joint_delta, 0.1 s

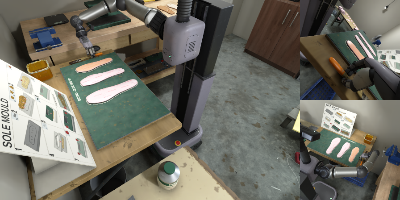R joints 136 69 25 77 -32 -81 -104, 434 -366 12, 0 0 -100, -4 100 0, 14, tips 13 27 104, 19 53 105, 5 54 104, -9 34 55. Torso joints 703. Base. Camera 642 639 597, -37 -59 -72, -84 54 0

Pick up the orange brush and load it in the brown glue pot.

R499500500499501499499501t499497501i500502500m500497501r500500501 B500500500
